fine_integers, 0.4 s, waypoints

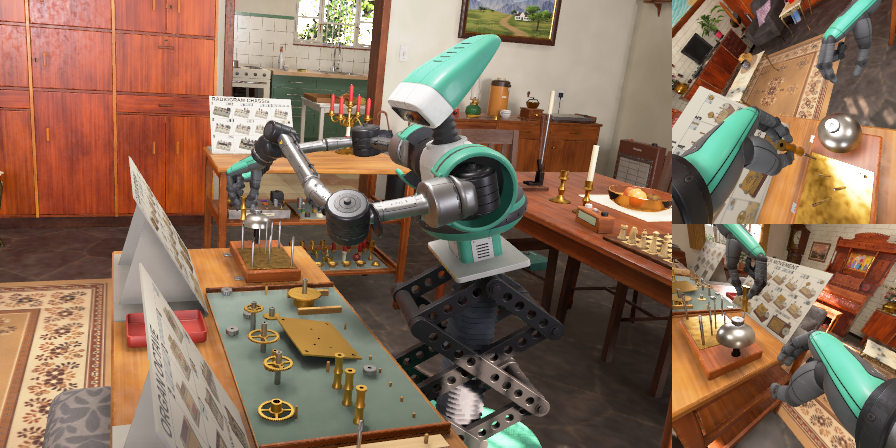R 591 -296 97, -6 52 -85, 71 62 33, 36, tips 15 21 124, 24 72 125, 7 72 126, -10 41 66, -21 40 59. L 596 -92 165, 2 0 -100, -82 57 -1, 10, tips 15 -34 124, 24 -60 125, 6 -58 125, -10 -43 56, -22 -42 51. Base. Camera 594 1579 595, -14 -95 -27, -99 12 8
59074,-29638,9699,-10652,-25865,-6890,3627,1508,2104,12448,2383,7220,12523,652,7241,12555,-967,4063,6560,-2106,3958,5912,59628,-9154,16531,-14469,27730,-133,983,1456,-3446,12427,2384,-6032,12498,595,-5825,12518,-1001,-4336,5582,-2172,-4167,5093,0,0,0

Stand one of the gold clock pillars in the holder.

59071,-29639,9703,-10651,-25867,-6890,3593,1498,2105,12448,2386,7221,12521,653,7236,12559,-969,4062,6561,-2170,3958,5859,59693,-9162,15922,-14455,27713,145,0,1516,-4345,12133,2279,-5465,12312,656,-5496,12404,-1031,-4279,5585,-2112,-4119,5108,2,0,-1
